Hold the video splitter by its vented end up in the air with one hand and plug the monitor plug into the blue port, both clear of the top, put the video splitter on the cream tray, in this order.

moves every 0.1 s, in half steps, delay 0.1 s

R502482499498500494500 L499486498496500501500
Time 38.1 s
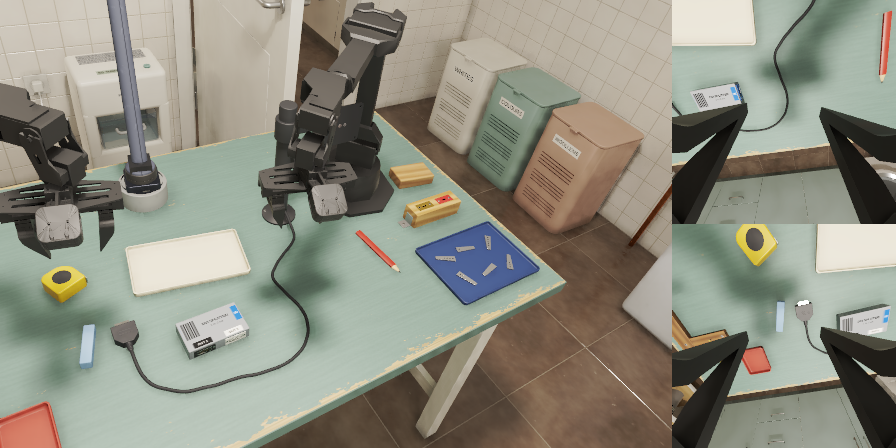C542 R420653386498600501592502539066 L503653416501600502593499538066

R511484500497498492500
R525490499493494492500
R548502497488488490500
R574516492482480487500
R596526488477472483500
R613532484473468478500
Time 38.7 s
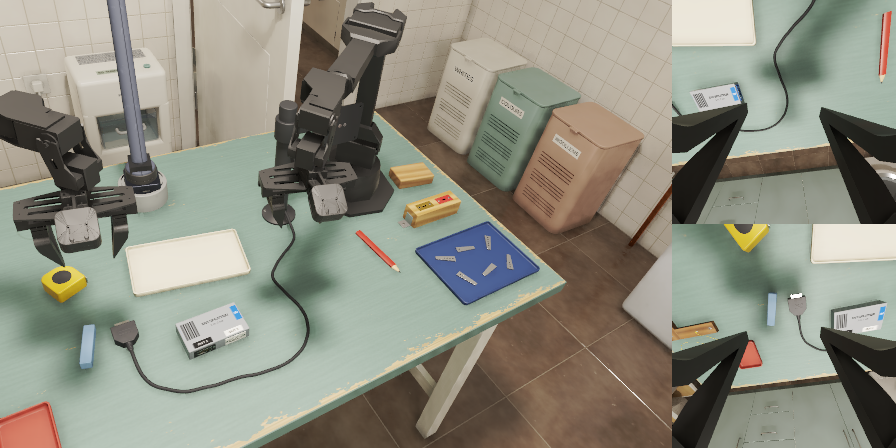C542 R429657385502600493589501546066 L503653416501600502593499538066

R625538479469466475500
R633542479469464473500
R637542479471464472500
R640536480472464470500
R640532480471464468500
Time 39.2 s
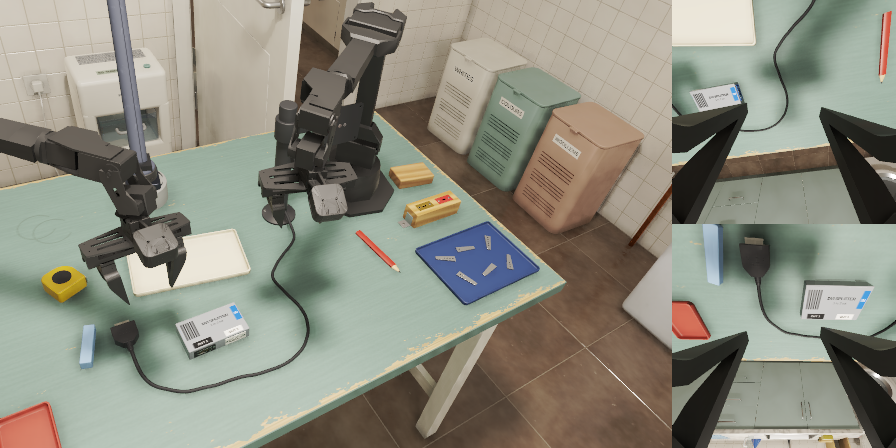C542 R453670380519596478576500565066 L503653416501600502593499538066

R638528481473464467500
R635528478475464467500
R629524474477468466500
R613522477480472469500
R594520482483478472500
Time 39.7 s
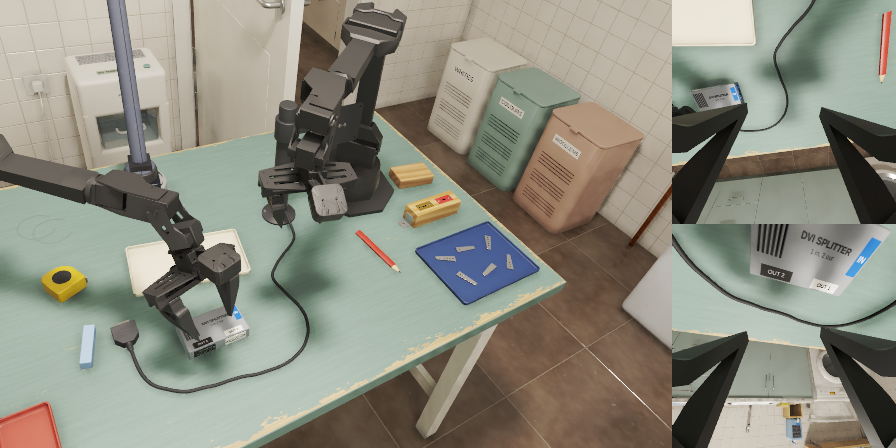C542 R477681376541586471558500581066 L503653416501600502593499538066

R567518486488484479500
R543514488493490486500
R524502491495494491500
R514488491
hold
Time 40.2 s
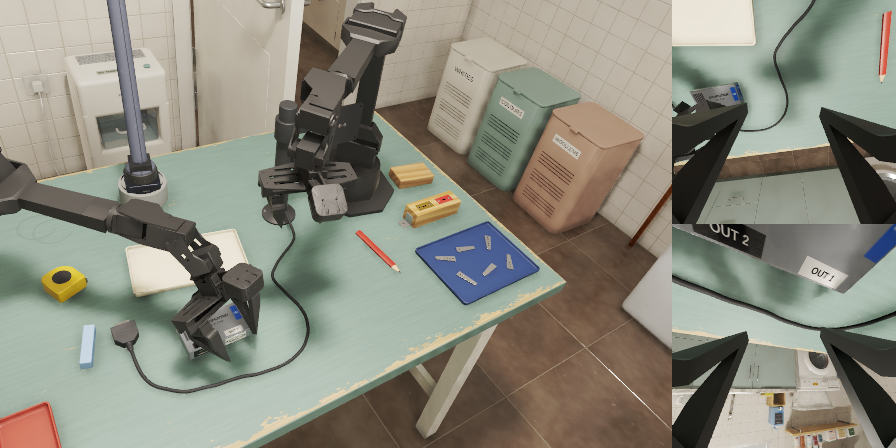C542 R484690375547583471552501585066 L503653416501600502593499538066

hold
R509468490
R507462491499502492500
R505456492500502489500
R500464494501502491500
R492474496504502494500
R492472507505496496500
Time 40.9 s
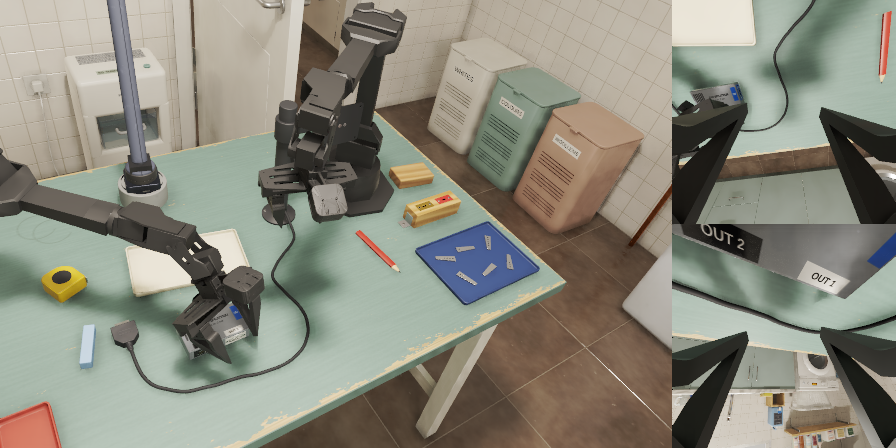C542 R484693376547583471552500585066 L503653416501600502593499538066

R495464521503490497500
R499452532504482499500
R503442542504476500500
R501452555507470506500
R500462562506464511500
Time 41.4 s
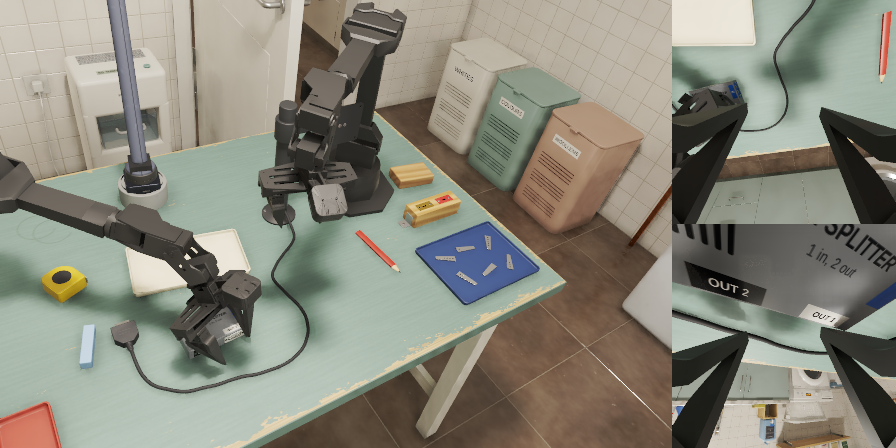C542 R481696380544587479544500590066 L503653416501600502593499538066

R496454565505460509500
R495446566503458508500
R488452560503456509500
R479458559502454512500
R476460550502450510500
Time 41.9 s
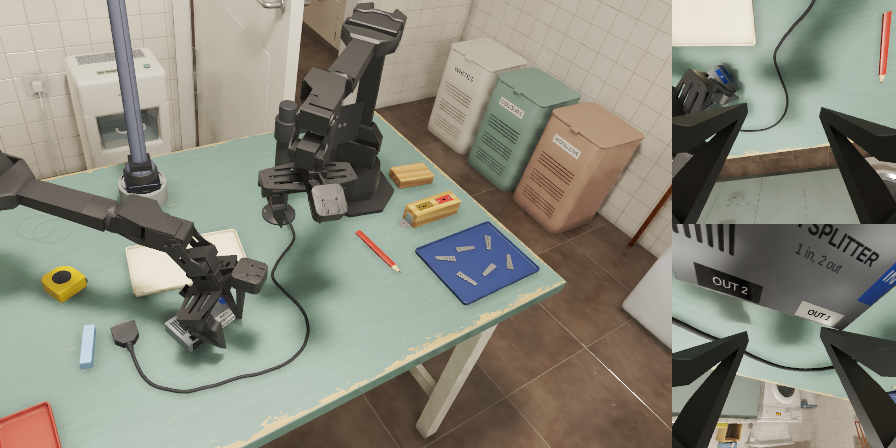C542 R477696389537593493519500598066 L503653416501600502593499538066

R475460541499446509500
R470462535498444507500
R470464528497444503500
R472462523498448501500
R478458517499456498500
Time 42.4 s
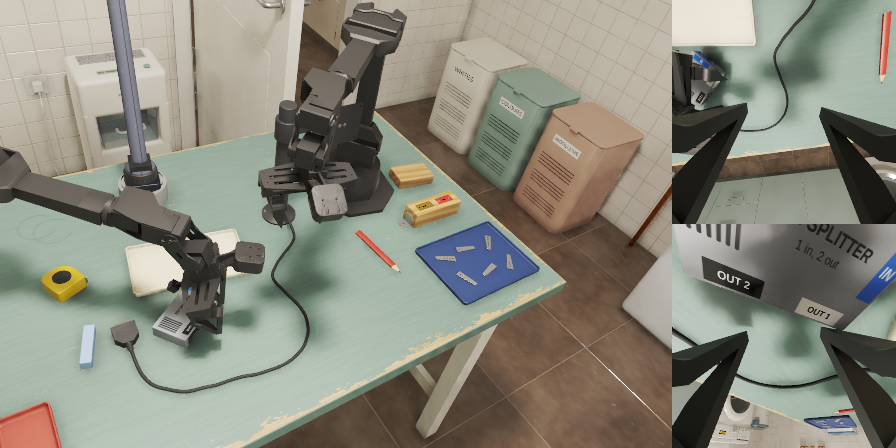C542 R471696396528596505481501598066 L503653416501600502593499538066

R489442510498468494500
R498424505
R500416504500506489500
R497412510500530487500
R490416512501560485500
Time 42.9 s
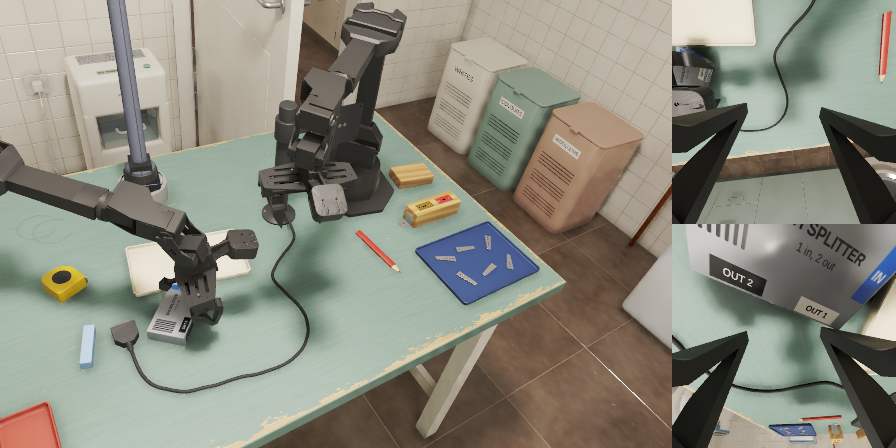C542 R468694399525596509465500594066 L503653416501600502593499538066

R482424520500580483500
R477432525499596481500
R473438525499606479500
R470442522498612482500
R468446518494612483500
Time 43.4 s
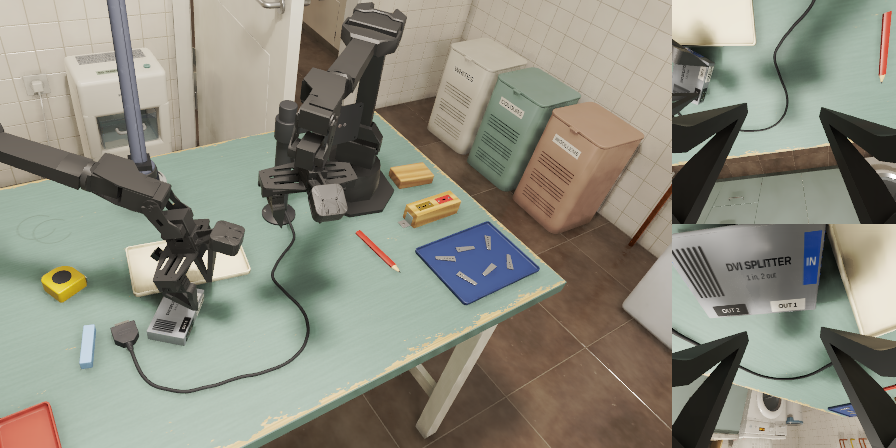C542 R462688401530595491532499595066 L503653416501600502593499538066

R472454517493610486500
R476462515491606486500
R481470513491590488500
R489478510492572490500
R491494505493548494500
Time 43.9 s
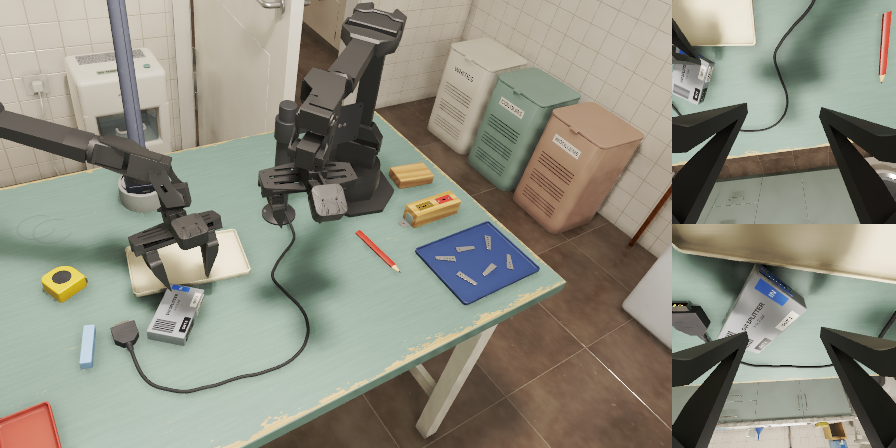C542 R455686404519593467588498547066 L503653416501600502593499538066

R496498501496528495500
R503494501
R507488502498504494500
hold
hold
